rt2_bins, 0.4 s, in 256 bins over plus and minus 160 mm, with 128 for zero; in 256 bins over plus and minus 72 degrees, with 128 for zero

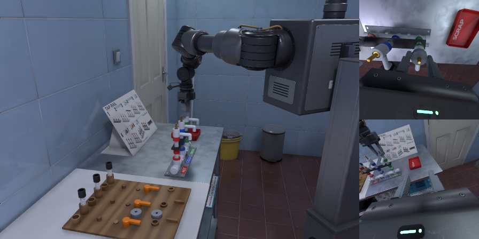R 603 -215 293, 66 67 -35, 71 -70 0, 48. L 654 240 227, 0 0 -100, 71 -71 1, 40. Camera -646 788 682, 88 -35 -33, -37 -93 -1

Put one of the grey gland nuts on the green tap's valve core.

0 128 128 128 128 128 128 144 128 128 128 129 128 40 186
